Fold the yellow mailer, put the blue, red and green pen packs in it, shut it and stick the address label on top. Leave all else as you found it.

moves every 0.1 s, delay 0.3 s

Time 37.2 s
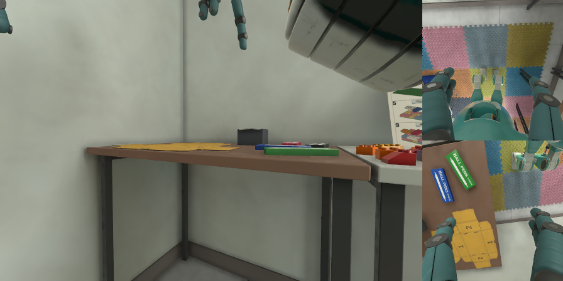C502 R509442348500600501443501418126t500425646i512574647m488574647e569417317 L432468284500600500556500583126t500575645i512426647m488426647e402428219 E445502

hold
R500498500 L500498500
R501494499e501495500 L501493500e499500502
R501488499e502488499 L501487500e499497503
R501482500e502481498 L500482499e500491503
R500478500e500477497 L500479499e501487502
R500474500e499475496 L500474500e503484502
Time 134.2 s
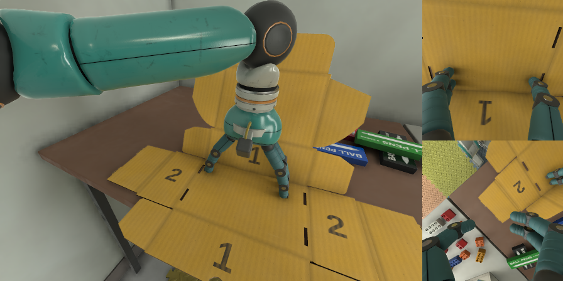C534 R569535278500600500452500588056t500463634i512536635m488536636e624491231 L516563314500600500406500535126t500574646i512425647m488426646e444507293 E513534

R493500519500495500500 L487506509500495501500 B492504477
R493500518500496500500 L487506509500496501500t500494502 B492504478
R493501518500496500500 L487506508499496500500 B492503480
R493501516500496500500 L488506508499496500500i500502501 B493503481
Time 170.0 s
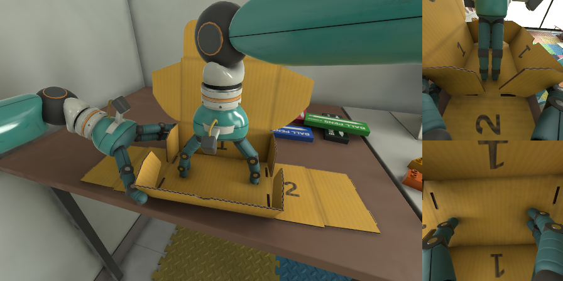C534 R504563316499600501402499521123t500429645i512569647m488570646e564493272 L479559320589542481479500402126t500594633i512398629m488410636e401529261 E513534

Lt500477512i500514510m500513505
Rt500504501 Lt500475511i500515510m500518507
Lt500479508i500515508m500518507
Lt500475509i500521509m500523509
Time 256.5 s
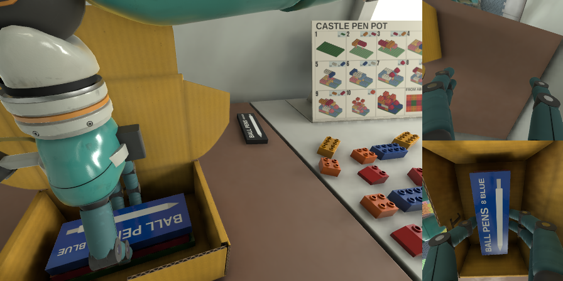C534 R473553283500600500470500595050t500466645i512533647m488534646e542485309 L400530275500600500408500462126t500576645i512426647m488426647e375484205 E478534

Rt500507499i500493499m500494499
Rt500502500i500498500m500498500
Rt500499500i500501500m500501500
Rt500498500i500502500m500502500
Rt500497500i500504500m500504500
Rt500497500
hold
Rt500498500
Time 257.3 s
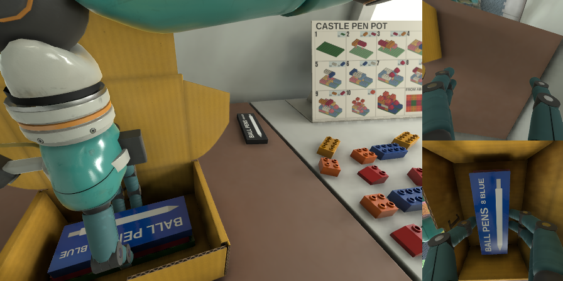C534 R473554283499600500470499595054t500464646i512535647m488535647e542485309 L400530275500600500408500462126t500576645i512426647m488426647e375484205 E478534

R500499500
R500494500
R500486500
R501478499e500484503
R501472498
R501470497
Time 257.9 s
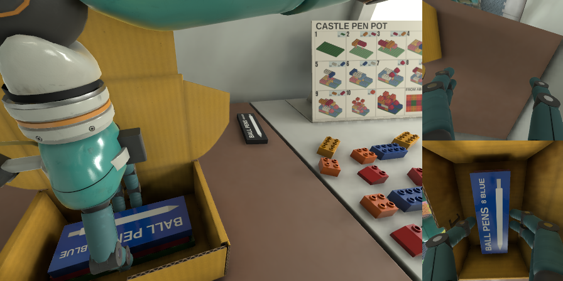C534 R473553283499600500470499595060t500461646i512538647m488538647e542484309 L400530275500600500408500462126t500576645i512426647m488426647e375484205 E478534

R501472496
R501482498
hold
hold
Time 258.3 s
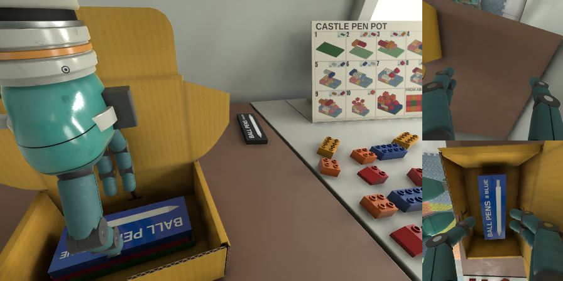C534 R473542282499600501470499595060t500461646i512538647m488538647e542478310 L400530275500600500408500462126t500576645i512426647m488426647e375484205 E478534

R500500500
B499500500
B491501497
B476501492
B461502486
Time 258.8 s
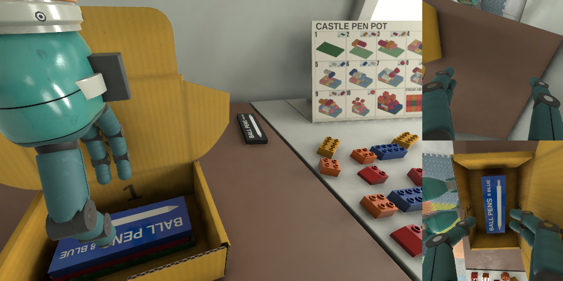C534 R474537281499600500470499595060t500461646i512538647m488538647e542475310 L400530275500600500408500462126t500576645i512426647m488426647e375484205 E478534

B451503483
B447504482
B451504483
B461503486
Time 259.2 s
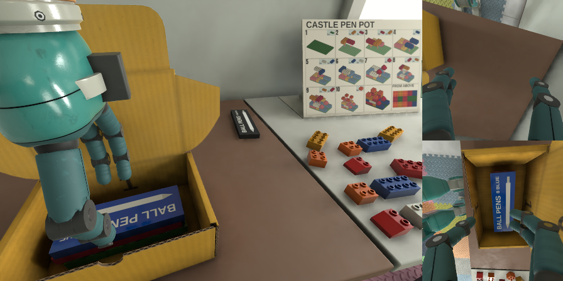C535 R474537281499600500470500595060t500461646i512538647m488538647e543475309 L400530275500600499408500462126t500576645i512426647m488426647e375484205 E478534

B476502491
hold
hold
hold
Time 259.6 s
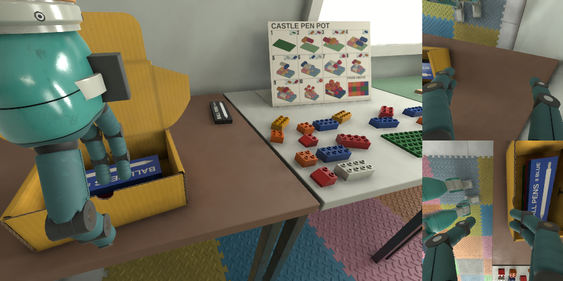C534 R474537281499600501470499595060t500461646i512538647m488538647e542475311 L400530275500600500408500462126t500576645i512426647m488426647e375484206 E478534

hold
hold
hold
hold
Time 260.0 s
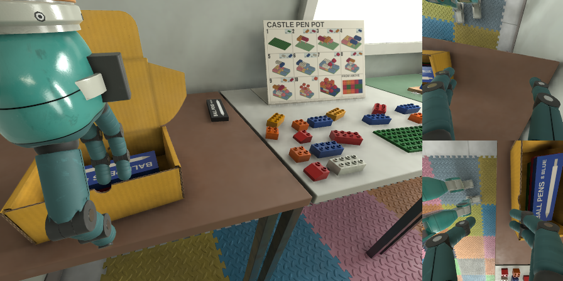C535 R474537281499600500470500595060t500461646i512538647m488538647e542475310 L400530274500600500408500462126t500576645i512426647m488426647e375484205 E478534

hold
hold
hold
E504500
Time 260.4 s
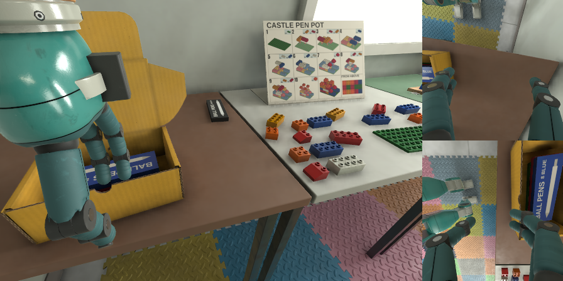C534 R474537281499600500470499595060t500461646i512538647m488538647e542475310 L400530275500600500408500462126t500576645i512426647m488426647e375484205 E478534

E523500
E554500
E586500
E607500
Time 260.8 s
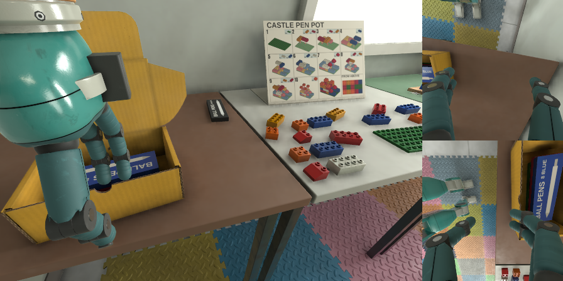C534 R474537281499600500471499596060t500461646i512538647m488538647e542475310 L400530275500600500407500462126t500576645i512426647m488426647e375484206 E479534

E611500
E595500
E564500
hold
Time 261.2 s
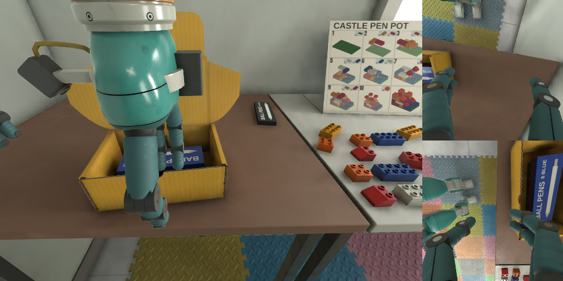C534 R491537287499600501500499600060t500461646i512538647m488538647e565475294 L419530302500600500400500491126t500576645i512426647m488426647e374484244 E496534

hold
hold
hold
hold
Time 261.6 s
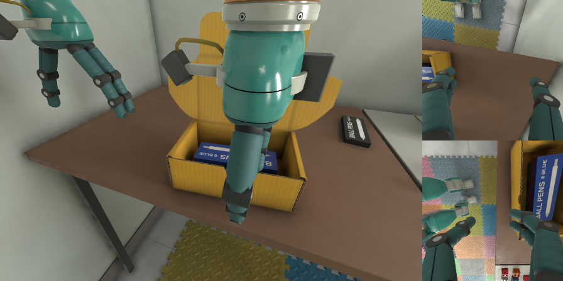C534 R511537287500600501533499594060t500461646i512538647m488538647e583475269 L448530325500600500403500524126t500576645i512426647m488426647e386484285 E515534

hold
R510498500500492500500t500498500i500503500m500502500 L512501496502499499500t500497500i500503500m500502500
R521497501500485500500t500489500i500511500m500511500 L524502492504497499500t500489500i500511500m500511500
R525496501500482500500t500481500i500519500m500519500 L529502490504497499500t500488500i500511500m500511500
R525496500499482500500t500476500i500525500m500525500 L529502490504497498500t500489500i500511500m500510500
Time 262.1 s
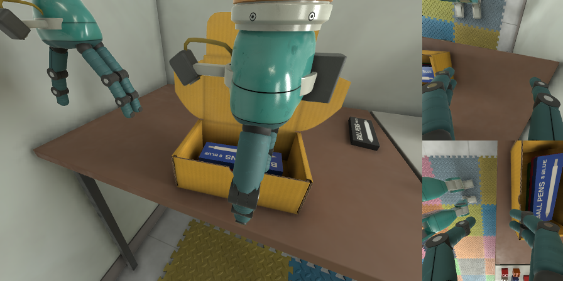C534 R512537287500600501533499594060t500461646i512538647m488538647e584475268 L450530326500600500403500526126t500576645i512426647m488426647e387484286 E516534

R524496500499482500500t500473500i500526500m500527500 L528503490505497498500t500492499i500510499m500510499
R524496501500482500500t500482500i500516500 L528503490505497498500t500494500i500511500m500510500
R524496501500482500500i500510499 L528502490504497498500t500494500i500511500m500510500
R524496501500482500500t500497499 L528502491504497499500t500494500i500512500m500511500e518502510
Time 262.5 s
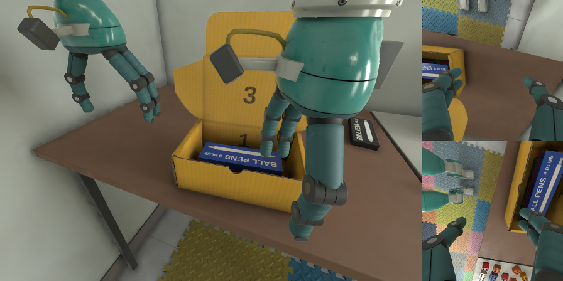C534 R523535287500600500507500600102t500440646i512559647m488559647e592473264 L462531322502600507402501521106t500562646i512439647m488439647e392487289 E516534

R524496501499482500500 L528503491504497499500t500493500i500510500m500510500e518497511
R524496500499482500500 L528503491504497498500t500492500i500504500m500504500e520500510
R524496500500482500500 L529503495t500492500i500503500m500504500
R524496501500482500500 L530503500501499499500t500502500m500501500
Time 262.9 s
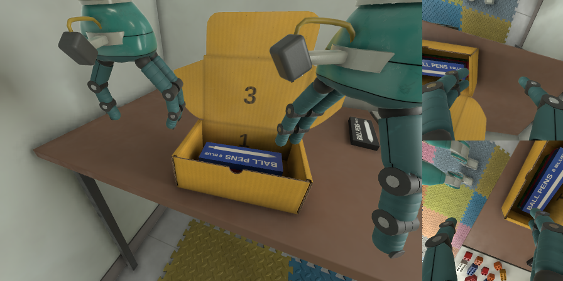C534 R533534287499600501479499598126t500426646i512573647m488574647e601471259 L474532318504599514401501517085t500555646i512453647m488451647e400490293 E516534

R523497505500482500500 L530502502t500500501i500505499m500505499
R522498508500482499500 L529503502t500497500i500501500m500501500
R521498511500482499500 L529503502t500494500m500501500
R521498513499482500500 L529503502t500499499
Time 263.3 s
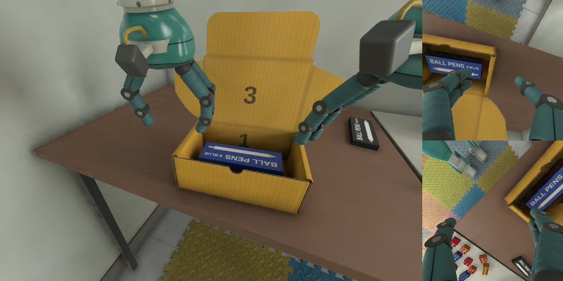C534 R544532288499600500454499589126t500425645i512573647m488574647e608468253 L487533316505598517401503514076t500550646i512457647m488456647e410491298 E516534

R521498513499482500500 L529503502t500498500i500502500m500503500
R521497513500482500500 L529504503500501500500t500498500i500499500m500500499
R521497512500482500500 L522513504497504501500t500496500i500502500m500502500
R521498512500482500500 L514523505493507503500t500498500i500499500m500499500
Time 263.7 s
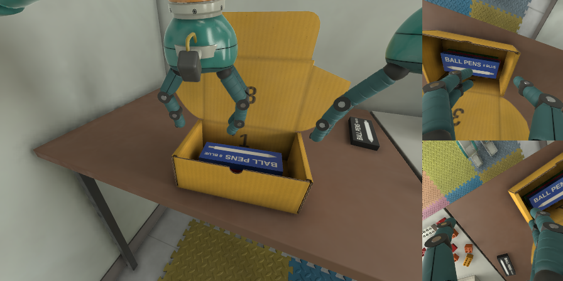C534 R553531293500600500432500573126t500425645i512573647m488574647e612467249 L500535317505598517401502514072t500547646i512458647m488457647e423493301 E516534

R521499513500482500500e504495495 L510528505491509503500
R521498513500481500500 L509526505492509503500
R521497513501481500500 L506521504494505502500m500499500
R519498512500483500500 L503515502495502501500
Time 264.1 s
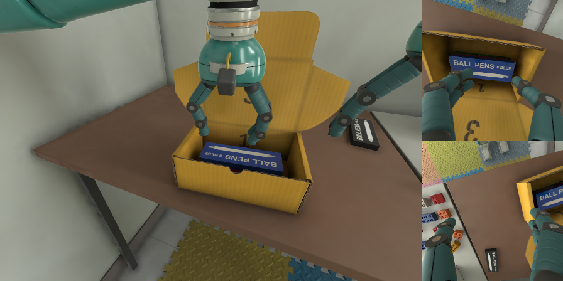C534 R562530298500600500415500552126t500425645i512573647m488574647e615466246 L508542319502600509402500521068t500544646i512458647m488458646e433494302 E516534

R512499507500490500500 L500511501495500501500
L499510502496500501500
L500507501498500501500
hold
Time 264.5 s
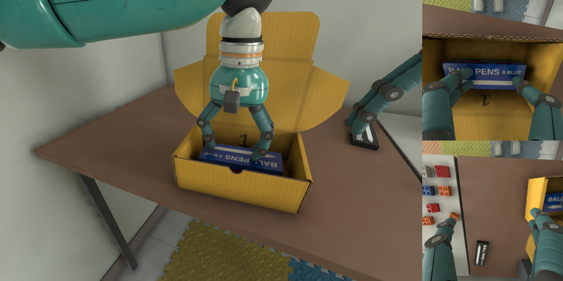C534 R571529303500600500404500529126t500425645i512573647m488574647e616465244 L511550320500600500404500528069t500544646i512458647m488458646e438497301 E516534

Li500499500
Lm500499501
hold
Li500498500
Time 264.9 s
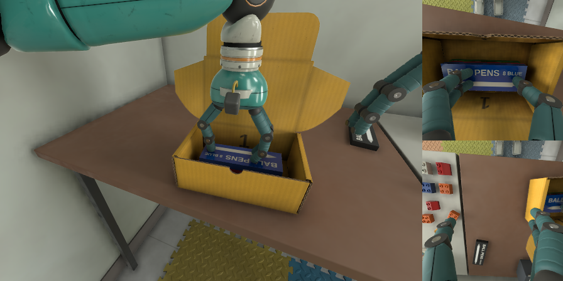C534 R571530303500600500404500528126t500425645i512573647m488574647e616465244 L511551321500600497404500528069t500544646i512458647m488458646e440498301 E516534

R500499502
R501498502 Lm500498501
Lm500498502
hold
R500500501
Li500501500
